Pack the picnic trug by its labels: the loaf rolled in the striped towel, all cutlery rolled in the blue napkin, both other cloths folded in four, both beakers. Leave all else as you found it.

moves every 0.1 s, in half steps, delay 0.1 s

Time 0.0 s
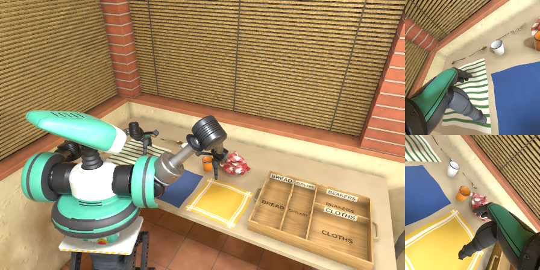C533 R518738528500600499508501600096t515488623i521606624m504606625r487607622l472604602e506629447 L423728562500600500491500400096t515512623i521394624m504394625r487393622l472396602e339699524

hold
B500500495
B500500483
B500500466
B500500451
B500500439
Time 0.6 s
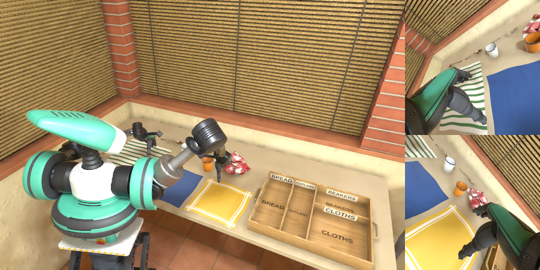C533 R526738517500600499517501599096t515488623i521606624m504606625r487607622l472604602e506629438 L434728559500600500482500402096t515512623i521394624m504394625r487393622l472396602e347700529

B500500432
B500500430
B500500434
B500500442
B500500455
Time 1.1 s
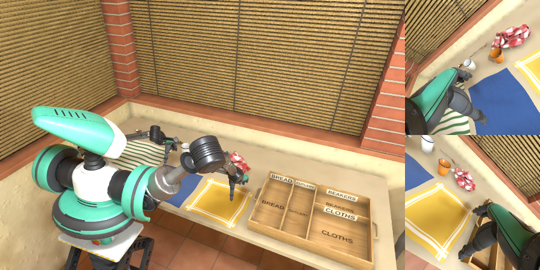C533 R540738485500600500540501592096t515488623i521606624m504606625r487607622l472604602e503629412 L461728547500600500460500408096t515512623i521394624m504394625r487393622l472396602e369699538

B500500470
hold
hold
hold
hold
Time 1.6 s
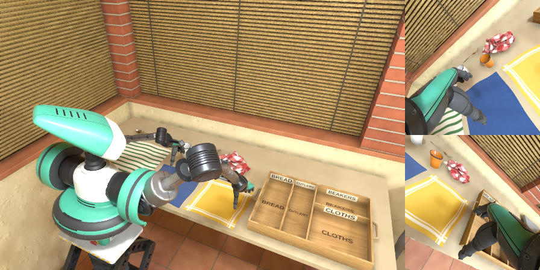C533 R542738478500600499544501590096t515488623i521606624m504606625r487607622l472604602e501629407 L466728544500600500455500411096t515512623i521394624m504394625r487393622l472396602e374699540

hold
L498498500
L483498505500496500500
L465498515500492500500
L446498522500490500500
R498498500 L431496528500488500500
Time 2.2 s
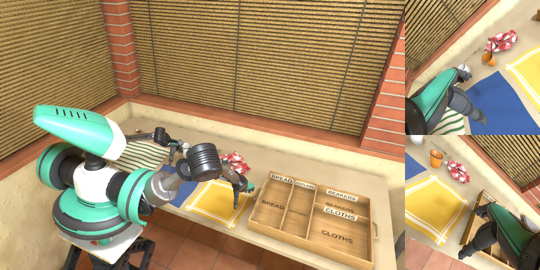C533 R542738478500600499544501590096t515488623i521606624m504606625r487607622l472604602e501629407 L462728546500600500459500409096t515512623i521394624m504394625r487393622l472396602e369700541

L418496532500484500500
L412496535500482500500e426500508
L409496536500482500500e422496506
L409496536500482502500e421496502
L409496536498482502500e424498496
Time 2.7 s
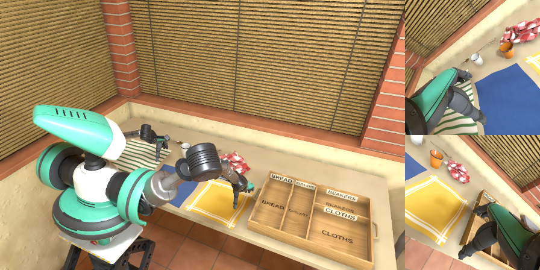C533 R542738478500600499544501590096t515488623i521606624m504606625r487607622l472604602e501629407 L440727554500600501472501404096t515512623i521394624m504394625r487393622l472396602e349701543

L409494536498482502500e422494492
L409496536500482500500e419488489
L410496534500482500500e422490484
L407496536500482502500e422488480
L409494536500482502500
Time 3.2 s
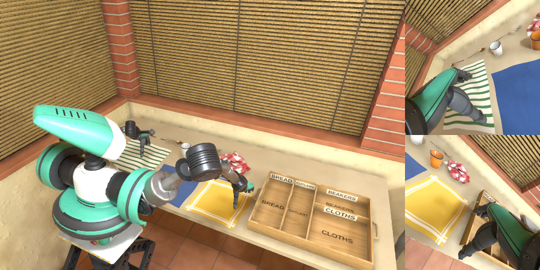C533 R542738478500600499544501590096t515488623i521606624m504606625r487607622l472604602e501629407 L416726563500600500488500401096t515512623i521394624m504394625r487393622l472396602e328698539

L409496536500482500500
L409496536500482500500
L407496536500482500500
L409494536500482500500
L409494536500482502500
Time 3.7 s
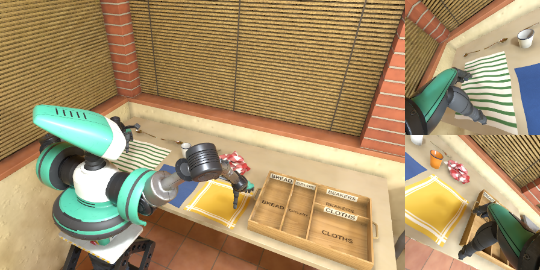C533 R542738478500600499544501590096t515488623i521606624m504606625r487607622l472604602e501629407 L394725572500600500503500400096t515512623i521394624m504394625r487393622l472396602e312695532

L409496536500480502500
L407496536500480500500
L410496534500482500500
L414496533500484500500
L420496530500484500500
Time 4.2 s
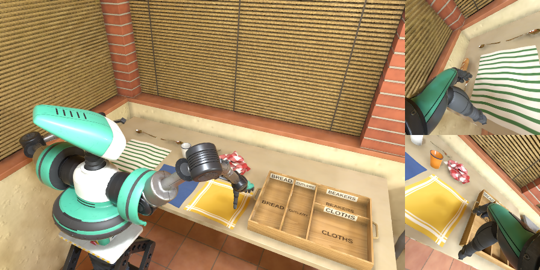C533 R542738478500600499544501590096t515488623i521606624m504606625r487607622l472604602e501629407 L370724581500600500520500402096t515512623i521394624m504394625r487393622l472396602e298687520

L431496528500486500500
L444496523500488500500
L457496517502490500500
L470498511
L483498505500496500500
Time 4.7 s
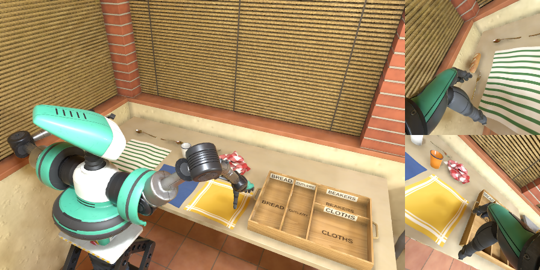C533 R542738478500600499544501590096t515488623i521606624m504606625r487607622l472604602e501629407 L353723588500600500531500405096t515512623i521394624m504394625r487393622l472396602e292681513

hold
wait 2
L500500500
L502502502
L507508509500496500500
L516514517500490500500
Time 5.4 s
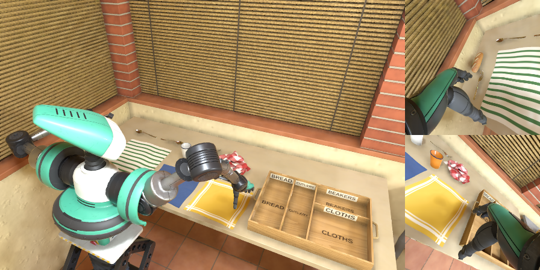C533 R542738478500600499544501590096t515488623i521606624m504606625r487607622l472604602e501629407 L351723588500600500533500406096t515512623i521394624m504394625r487393622l472396602e291680512

L526522526500482502500
L533528536500476502500e544540552
L540532541500474500500
L543534545500472500500
L543538545500470500500
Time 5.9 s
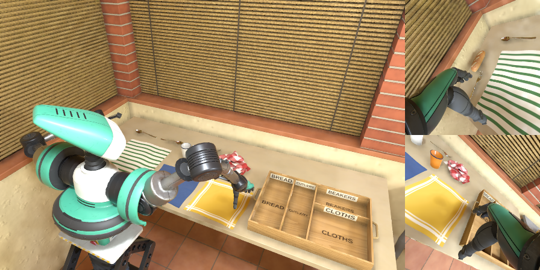C533 R542738478500600499544501590096t515488623i521606624m504606625r487607622l472604602e501629407 L359730597500600500550499414096t515512623i521394624m504394625r487393622l472396602e304691527

L543538545502470500500
L543536545502470502500
L543536545500470502500
L543536545500470500500
L543538545502470500500
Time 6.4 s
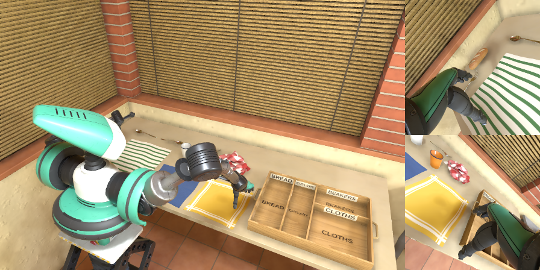C533 R542738478500600499544501590096t515488623i521606624m504606625r487607622l472604602e501629407 L370740609500600499572499431096t515512623i521394624m504394625r487393622l472396602e326700538

L542536543502470500500
L538532540502474500500
L531528535502478500500
L526522530502480500500
L521516524502484500500
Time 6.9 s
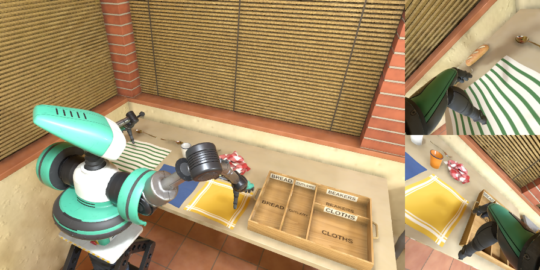C533 R542738478500600499544501590096t515488623i521606624m504606625r487607622l472604602e501629407 L380748620499600499586500450096t515512623i521394624m504394625r487393622l472396602e348701542

L516512517502490500500
hold
hold
hold
hold
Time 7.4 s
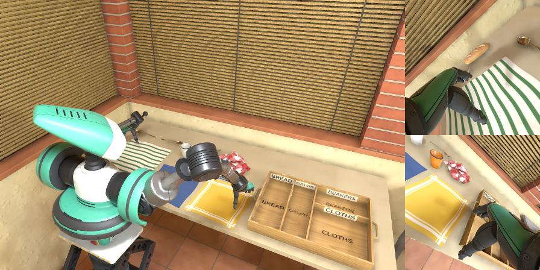C533 R542738478500600499544501590096t515488623i521606624m504606625r487607622l472604602e501629407 L382750623499600500589501455096t515512623i521394624m504394625r487393622l472396602e354701543

L500500500 B500503499
B502512499
B504524500
B506537501
B507548501
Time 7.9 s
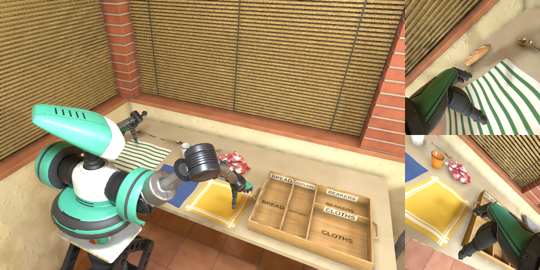C533 R539739479499600500545501590096t515488623i521606624m504606625r487607622l472604602e497629409 L380750625499600500589501455096t515512623i521394624m504394625r487393622l472396602e350701546

B509556500
B510561500
B510564500
B509564501
B509560501
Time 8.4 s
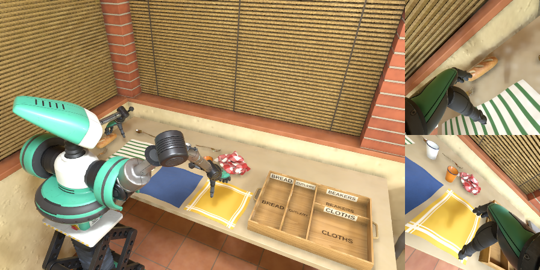C533 R511738499500600499544501590096t515488623i521606624m504606625r487607622l472604602e468629431 L351751645499600500589501455096t515512623i521394624m504394625r487393622l472396602e320701566

B509554500
B507546500
B505535500
B503522500
hold
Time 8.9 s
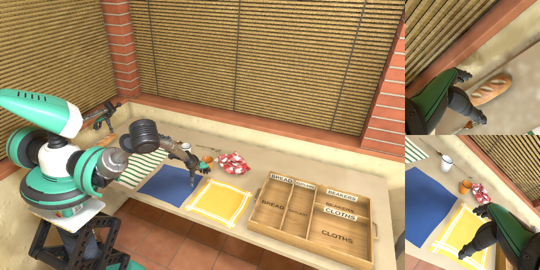C533 R491738514500600499544501590096t515488623i521606624m504606625r487607622l472604602e450629443 L331751659500600500589500455096t515512623i521394624m504394625r487393622l472396602e302701579

hold
hold
hold
hold
hold
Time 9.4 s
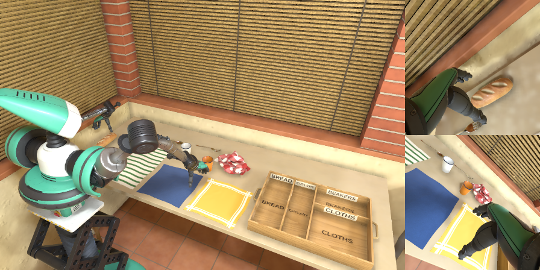C533 R491738514500600499544501590096t515488623i521606624m504606625r487607622l472604602e450629443 L331750659499600500589501455096t515512623i521394624m504394625r487393622l472396602e302701579

hold
hold
hold
hold
L498502502m500501500r500501500
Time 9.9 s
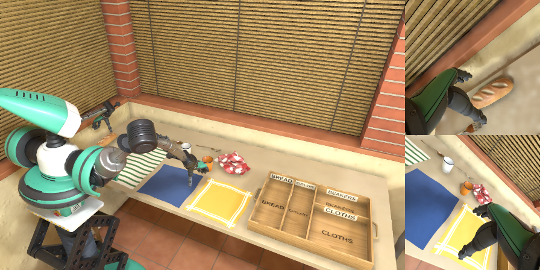C533 R491738514500600499544501590096t515488623i521606624m504606625r487607622l472604602e450629443 L331750659499600500589501455096t515512623i521394624m504394625r487393622l472396602e302701579

L495514507t500499500i500501500l500501500
L494530513t500498501i500502501m500502500r500502500l500502501
L493544517500498500500t500493502i500504501m500503500r500502500
L493552519500498498500t500497501i500503501r500502500
L493558517m500503500r500502500l500502501
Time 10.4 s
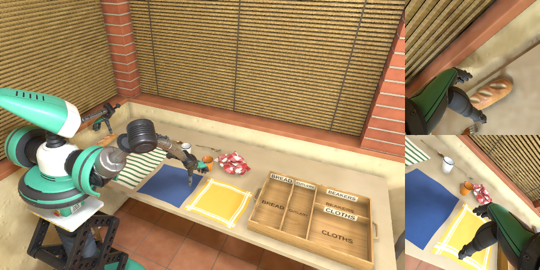C533 R491738514500600499544501590096t515488623i521606624m504606625r487607622l472604602e450629443 L329758662500600500590500456096t515508624i521398625m504396625r488396622l472397603e307702578

L494560511t500499500i500503500m500503500r500502500l500500501
L497560506t500497500i500502500m500501500r500503500l500502502
L500556502t500490502i500505501m500502500r500503500
L500536500t500498500i500501500l500501501
Lt500502500i500499500l500501500
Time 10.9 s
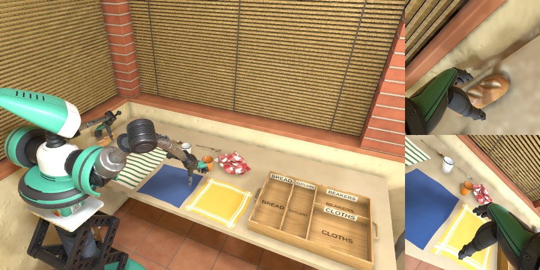C533 R491738514500600499544501590096t515488623i521606624m504606625r487607622l472604602e450629443 L328773664500600499590499456086t515502625i521402626m504400625r488400622l472400605e319703576

Lt500505499
L500500500e513506494
Le515508492
hold
hold
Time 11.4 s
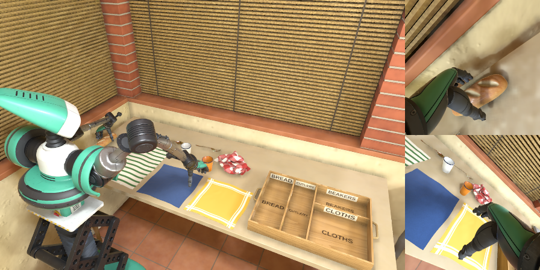C533 R491738514500600499544501590096t515488623i521606624m504606625r487607622l472604602e450629443 L328773664501600500590499456091t515506625i521400626m504400625r488400622l473404607e320704575

Le507506497
hold
L500504498t500499500i500502500m500501500r500501500
L500512500t500496501e522474501
L501520496t500499500i500501500m500501500e518484501
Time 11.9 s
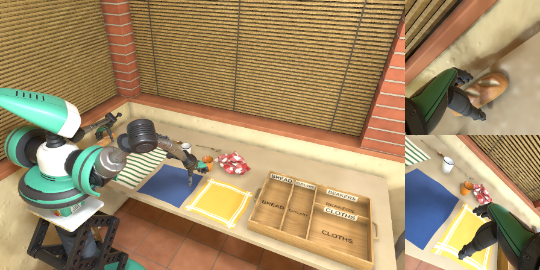C533 R491738514500600499544501590096t515488623i521606624m504606625r487607622l472604602e450629443 L328774664500600500590500456089t515505625i521402626m504401625r488401622l473404607e323703575

L499514496t500496500i500501500m500502500
Lt500501499i500499500m500501500
L498500500
Li500499500
Lt500497500i500502500m500503500r500503500l500503502
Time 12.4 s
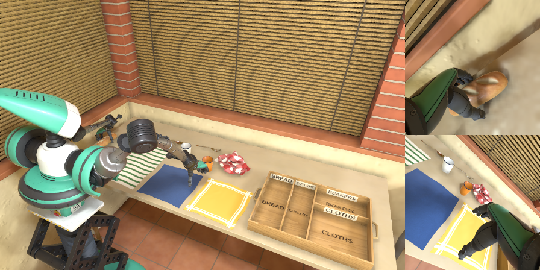C533 R491738514500600499544501590096t515488623i521606624m504606625r487607622l472604602e450629443 L328777663500600500590500456087t515504624i521401626m504402625r488401622l473404607e323703575

Lt500491500i500508500m500509500r500508500l500509503
Lt500487500i500511500m500512500r500512500l500511502
Lt500488500i500510500m500512500r500512500
Lt500488500i500510500m500512500r500512500l500505500
Lt500501500i500510500m499500500r500506500l500505500
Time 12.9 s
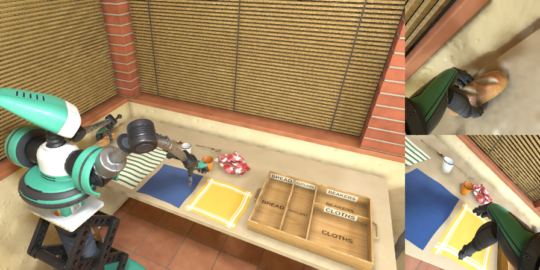C533 R491738514500600499544501590096t515488623i521606624m504606625r487607622l472604602e450629443 L328777663500600500590500456063t516492624i521413626m504414625r488414622l473416609e323703575

Lt499498500i500498500m500500499r499500500l499500500
Lt499489500i500499500m500501500r500501500l500499500
Lt500481499i500501500m500504500
Li500506500m500505500r501503500
Lt500484498i500509499m500508499l500501500
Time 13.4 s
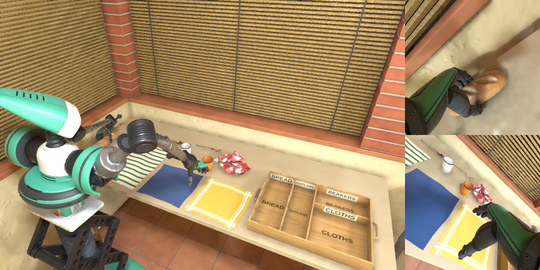C533 R491738514500600499544501590096t515488623i521606624m504606625r487607622l472604602e450629443 L328777663500600500590500456059t516489625i521415626m504415625r487416622l473417609e323703575

Lt500485498i500510499m501509499r500504500l500502500
Lt500484498m501509499l500503500
Lr500504499
Lm500507499r500504499
Lt499483497i500509499m500509498l500503500
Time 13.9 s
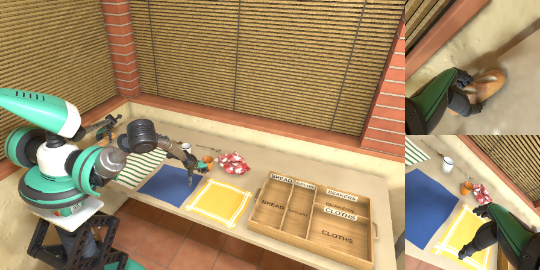C533 R491738514500600499544501590096t515488623i521606624m504606625r487607622l472604602e450629443 L328777663500600500590500456052t516486624i521419625m504418625r487419621l473420609e323703575

hold
L502490502i500509499m500508499r500504500l500503500e492508499
L504474503500502500500e474528498
L502454498
L503438492500504500500
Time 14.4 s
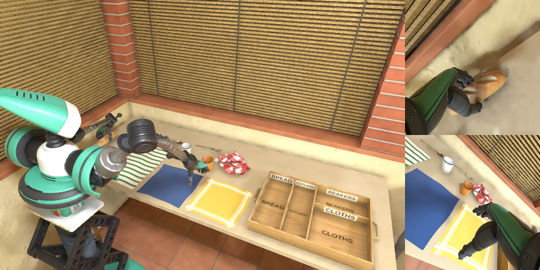C533 R491738514500600499544501590096t515488623i521606624m504606625r487607622l472604602e450629443 L328773664500600500589500455048t516484624i521421625m504421625r487421621l473423609e321706574

L508434487500508500500
L515442480500514500500t500486498i500506500r500503500
L523458469498522500500t500488499i500505500m500505499
L531478460498528500500t500489499i500504500
L535494455500532500500t500491499
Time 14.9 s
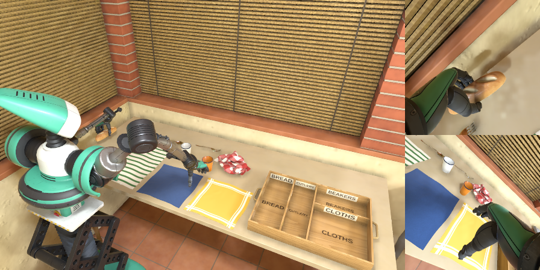C533 R491738514500600499544501590096t515488623i521606624m504606625r487607622l472604602e450629443 L333759657500600500582500442047t516483624i521422625m504421625r487422622l473423609e308719571

L536500453500534500500t499492499i500503500m500504500
L538500453500534500500t499493499i500502500
L538498453498532500500t499494499m500503499
L538498451498532500500e472522483
L538498453500534500500t499494499i500501499
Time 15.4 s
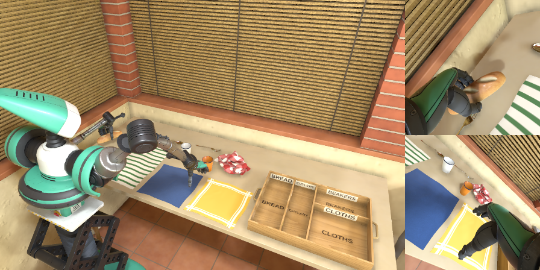C533 R491738514500600499544501590096t515488623i521606624m504606625r487607622l472604602e450629443 L343759645500600500561500421048t516484624i521421626m504422625r487422622l473423609e300728565

L538500453500534500500t499493499i500502499
L538500453498534500500t499490499i500503500
L538500453498534500500t499487498i500504500m501504499
L538498453500532500500t500486498i500505500r501503500
L538500453500532498500t500485498i500506499m501507499l500502500
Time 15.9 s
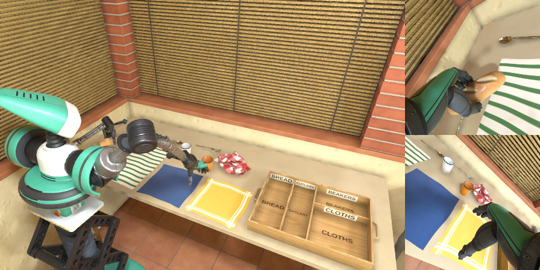C533 R491738514500600499544501590096t515488623i521606624m504606625r487607622l472604602e450629443 L353759634500600500536500407048t515484624i521421625m504421625r487422622l473423609e296731561

L538500453500534500500t500487498
L538498453498534500500m500506499l500501500
L538498453498534500500t499489499i500504500
L538500453500534500500t499490499i500503500m500504500e487502494
L538500453500532500500t499491499i500502500e487502494
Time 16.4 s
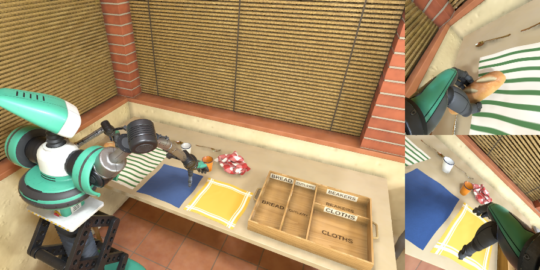C533 R491738514500600499544501590096t515488623i521606624m504606625r487607622l472604602e450629443 L364759621499600500504500400046t516484624i521422625m504422625r488423622l472425609e292734557

L538498453500532498500t499492499e491502494
L538498453500534498500t499493499i500502500
L538500453498534500500t499494499i500501500
L538500453498532500500t499495499m500503499
L538500453500532500500
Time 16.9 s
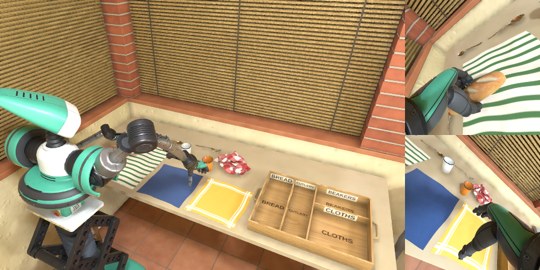C533 R491738514500600499544501590096t515488623i521606624m504606625r487607622l472604602e450629443 L373759610500600500477500403048t516485624i521422625m504422625r488423622l472425609e291735556

L536502453500534500500t499493499
L530514462500528500500t499490499i500502500m500504499r500502499
L522530473500520498500t500488499i500503500
L512544486498510498500t500487499i500504500
L503552492t500488499
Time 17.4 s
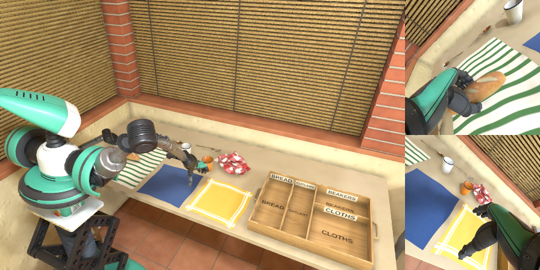C533 R491738514500600499544501590096t515488623i521606624m504606625r487607622l472604602e450629443 L381764600500600500454500411048t516484624i521422625m504422625r488423621l473425609e290736554

L500550498500500500500t499490499r500502500
L500540500t499492499i500503500
L500526500t499493499i500502499m500504499r500501500
Lt499494499
Li500501500
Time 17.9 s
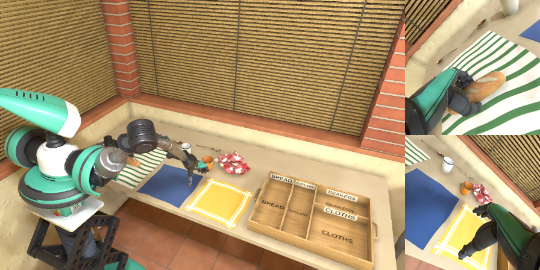C533 R491738514500600499544501590096t515488623i521606624m504606625r487607622l472604602e450629443 L381774600500600500454500411047t516484624i521422625m504422625r488423621l473425609e289739551

hold
Lt499491499i500502500
L500500500t499489499i500504500r500502500
L500502500
L498504500i500503500
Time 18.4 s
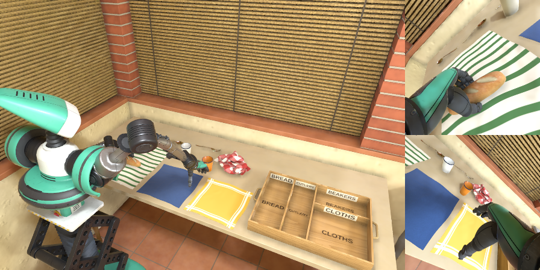C533 R491738514500600499544501590096t515488623i521606624m504606625r487607622l472604602e450629443 L381774600500600500454500411048t516484624i521422626m504422625r487423622l473425609e289739551

L498506498t499491499
L498506498t499492499
L498506498t499493499i500502499
L498508500
L498508500i500501500
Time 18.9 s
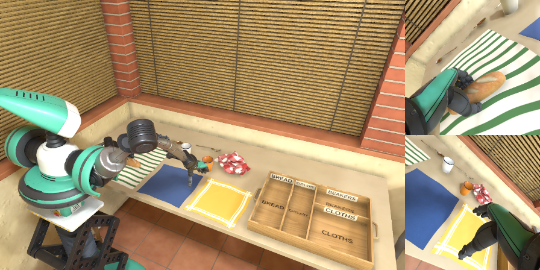C533 R491738514500600499544501590096t515488623i521606624m504606625r487607622l472604602e450629443 L381776599500600500454500411048t516485624i521422625m504422625r487423622l473425609e289739551

L500506498500502500500t499492499i500502500
L500504498t499490499
L500498500500500500500i500503500
hold
hold
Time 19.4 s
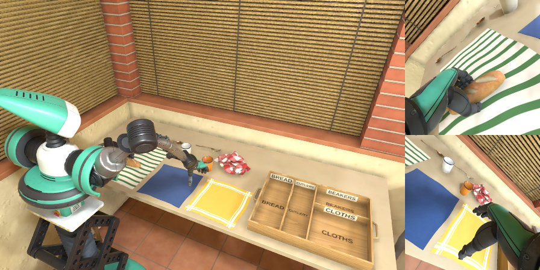C533 R491738514500600499544501590096t515488623i521606624m504606625r487607622l472604602e450629443 L381777599500600500453500411047t515484624i521422625m504422625r487423622l473425609e289739550

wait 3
L500500500t500492499
Lt500497500i500501500m500501500r500501500
Lt500501500i500499500m500499500r500499500
Lt500501500l500498500
Lt500502500i500498500m500498500r500498500l500497500
Lt500502500i500497500m500497500r500497500l500497500
Lt500505500i500495500m500495500r500494500l500494500
Lt499510500i500490500m500490500r500489500l500486499
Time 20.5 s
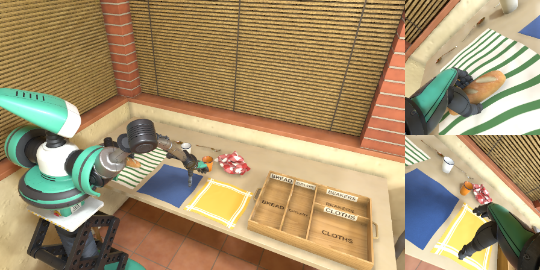C533 R491738514500600499544501590096t515488623i521606624m504606625r487607622l472604602e450629443 L381777599500600500453500411054t516488625i521419626m504419625r487420622l472422609e289739550

Lt499512500i500489500m500488500r500487500l500485498
Lt500508500m500492500
Ll500496499
Lt500501500
hold
hold
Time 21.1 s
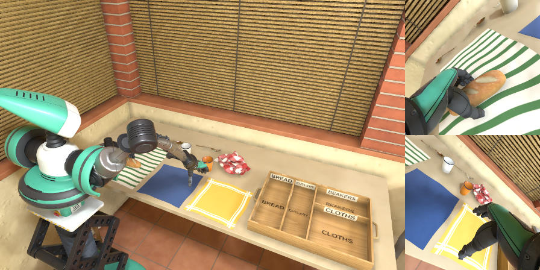C533 R491738514500600499544501590096t515488623i521606624m504606625r487607622l472604602e450629443 L381777599500600500453500411078t515500625i521407626m504407625r487406622l472406607e289739550

L500486500
L498470500
L498454500
L496446499
L490444498
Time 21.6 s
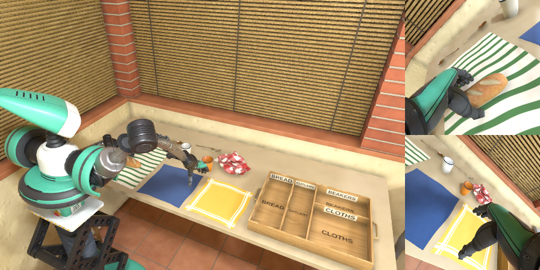C533 R491738514500600499544501590096t515488623i521606624m504606625r487607622l472604602e450629443 L380770599500600500454500411078t515500625i521407626m504407625r487406622l472406607e289738551

L480448497t500498500i500502500m500501500r500502500l500501500
L467460493i500501500
L453474491t500492500i500504500m500503500r500504500l500502501
L439490488t500497500i500503500
L431498487t500497500r500504500l499501500
